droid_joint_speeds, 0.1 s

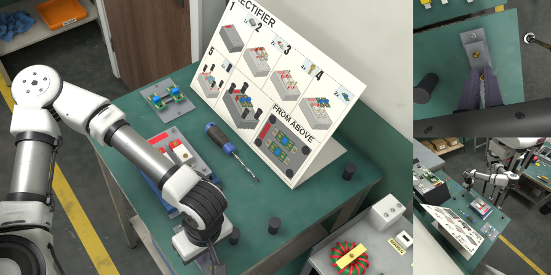R joints -77 104 89 139 79 80 17, 552 37 27, -1 1 -100, -98 -20 1, 8. Torso joints 597. Base. Camera 429 -288 906, 23 55 -80, 93 -38 0

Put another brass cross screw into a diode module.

[-0.11, 0.11, -0.35, -0.10, -0.34, 0.17, 0.16, 1.00, 0.000, 0.000, 0.000, 0.00]
